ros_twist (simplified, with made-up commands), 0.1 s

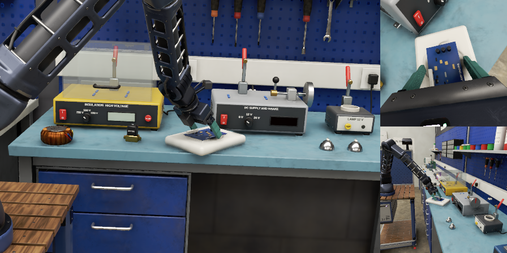R 659 518 46, 45 49 -75, 74 -68 0, 92. Camera 588 -1083 483, 1 97 -26, 100 0 5

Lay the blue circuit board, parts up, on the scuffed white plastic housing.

twist: {linear: {x: -0.020, y: -0.006, z: 0.100}, angular: {x: 0.00, y: 0.00, z: 0.00}}
gripper: {position: 0.110}
